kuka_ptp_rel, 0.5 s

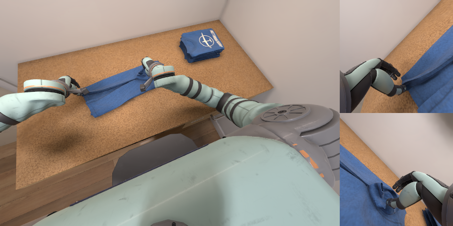R joints 34 29 -38 121 22 -94 82, 516 -91 858, 37 6 -93, 93 5 37, 28, tips 13 19 105, 18 60 105, 3 60 105. L joints 60 66 -66 119 51 -86 111, 526 224 841, 14 2 -99, -98 -14 -14, 25, tips 13 -20 104, 17 -58 105, 3 -58 106. Torso joints 209. Base. Camera 135 -24 1304, 30 -19 -94, -38 -92 6

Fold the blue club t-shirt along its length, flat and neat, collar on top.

R: PTP_REL {A1 2.69, A2 -0.21, A3 3.05, A4 -1.22, A5 9.25, A6 -3.63, A7 -2.90}
R: GRIP(26.2)
R: SET_thumb({thumb_x -0.1, thumb_y 1.0, thumb_z 0.0})
R: SET_index({index_x 0.0, index_y -1.0, index_z 0.1})
L: PTP_REL {A1 1.33, A2 0.11, A3 0.45, A4 0.13, A5 3.30, A6 -1.12, A7 -0.57}
L: GRIP(24.5)
